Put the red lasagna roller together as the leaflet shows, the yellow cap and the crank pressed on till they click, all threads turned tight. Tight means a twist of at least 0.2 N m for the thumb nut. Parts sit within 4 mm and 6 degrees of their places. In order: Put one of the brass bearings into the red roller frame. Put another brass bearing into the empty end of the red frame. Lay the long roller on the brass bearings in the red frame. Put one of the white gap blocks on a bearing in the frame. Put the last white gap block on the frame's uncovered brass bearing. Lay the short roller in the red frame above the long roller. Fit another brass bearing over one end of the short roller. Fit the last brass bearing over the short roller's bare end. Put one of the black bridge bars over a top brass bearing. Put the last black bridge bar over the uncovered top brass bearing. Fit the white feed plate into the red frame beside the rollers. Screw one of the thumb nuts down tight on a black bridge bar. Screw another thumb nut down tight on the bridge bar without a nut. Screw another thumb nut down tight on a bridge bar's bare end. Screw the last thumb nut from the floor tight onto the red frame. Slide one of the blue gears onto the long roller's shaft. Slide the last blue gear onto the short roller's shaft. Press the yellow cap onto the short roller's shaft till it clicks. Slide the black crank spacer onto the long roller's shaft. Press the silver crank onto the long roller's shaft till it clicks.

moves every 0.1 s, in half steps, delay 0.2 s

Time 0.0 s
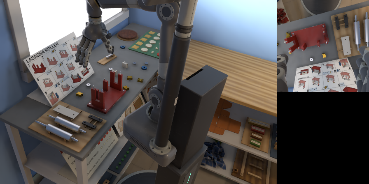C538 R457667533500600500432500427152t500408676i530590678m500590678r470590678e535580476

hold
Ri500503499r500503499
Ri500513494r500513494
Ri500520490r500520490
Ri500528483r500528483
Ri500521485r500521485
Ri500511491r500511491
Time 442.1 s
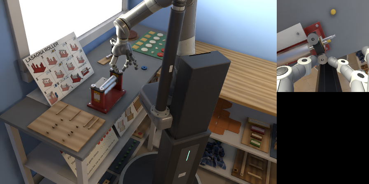C538 R487710570499600499559502581026t500473675i530595676m500523678r470595676e554580528

R500500500500404500500i500519489m500502500r500517490
R498500500500404498500i500515490r500516489
R498506500500406498500i500511492r500514490e499504522
R498514500498410500500i500508493r500511492
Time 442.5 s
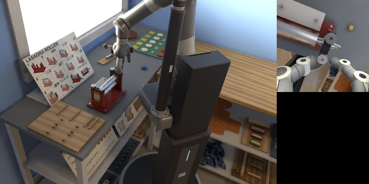C538 R487710570500600498497502600030t500472675i530615665m500525678r470613666e553581529

R502512502498432500500i500506494
R500504500500476500500i500505496r500502498
Ri500503497
Ri500503497r500503497
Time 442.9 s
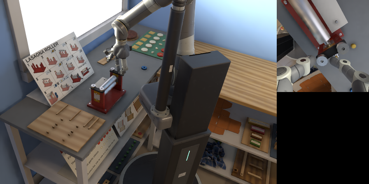C538 R487712570501600498454502589030t500472675i530620661m500526678r470622659e553581533

Rt500502501i500505496m500499500r500503497
R502500502500502500500t500504501r500503497
R502500500500504500500t500504500
R500500500500506500500t500506500
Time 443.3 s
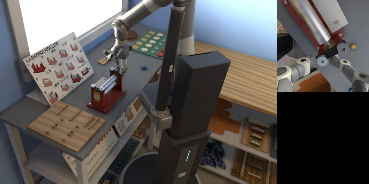C538 R487712570501600498455502589029t500473676i530621660m500525678r470622660e553581533

R500500500500510500500t500507497i500501499m500488496r500502498
R500500502500520500500t500518493i500498502m500471488r500499501
R500500502500530500500t500529485i500494505m500456476r500496503
R498498502500542500500t500533482i500492506m500454472r500493505
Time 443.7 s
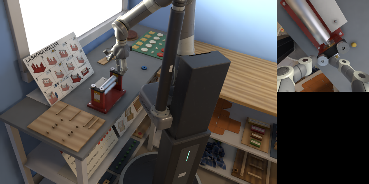C538 R487712570501600498466502594019t500477676i530621661m500520677r470620661e553581533

R498498500500550500500t500534482i500492506m500454472r500492506
R498498502500554502500i500494504m500455473r500492506
R498496502500556502500t500533483i500498501r500492505
R498496502500556500500r500493504
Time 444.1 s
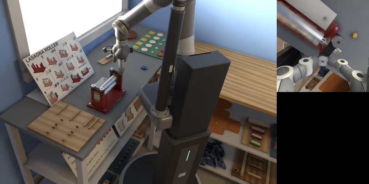C538 R487712570500600498504502600017t500478675i530607671m500518676r470611668e553581532

R498498502500554500500i500503498r500495503
R500496502500534500500r500493504
R500496502500512500500
hold
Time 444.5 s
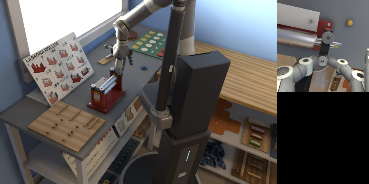C538 R487712570500600498534502594017t500478675i530604673m500518676r470604672e553581531

hold
R497498503500518502500i500503498r500498501
R497498503500532502500
R499496504500524500500
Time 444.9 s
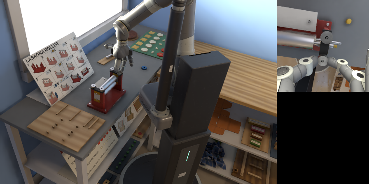C538 R487712570499600498540502592017t500478675i530605672m500518676r470599675e553581531

hold
hold
R499496504500518502500
R499498504500532500500
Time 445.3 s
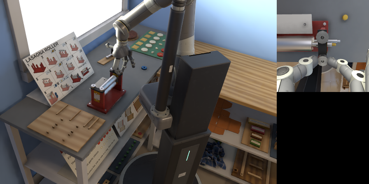C538 R487712570499600498549502587017t500478675i530605672m500518676r470598675e553581531

R499496504500524500500
hold
hold
R500498502500518500500
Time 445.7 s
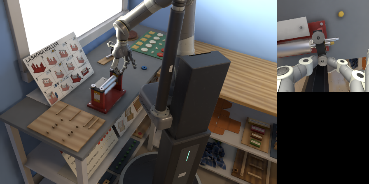C538 R487712570499600498563502578017t500478675i530605672m500518676r470598675e553581531

R500498502500532500500
R500496502500524500500
hold
hold
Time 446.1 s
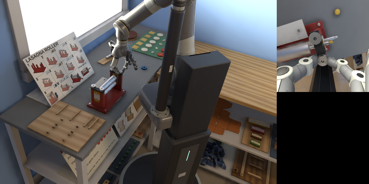C538 R487712570499600498573502568017t500478675i530605672m500518676r470598675e553581530

R500498502500498502500t500526488i500502499m500465482r500499500
R500498502500496502500t500509497i500501500m500487496
R500496502500486500500t500499500m500501500r500501500
R499498504500472500500t500498500m500502500r500501500
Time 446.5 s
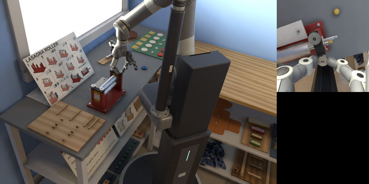C538 R487712570498600498573502569018t500478675i530606671m500519677r470597675e553581530

R500500502500444500500t500497500m500502500
R500500502500418500500
R500500500500406500500
R500500500500402500500t500501499m500500499
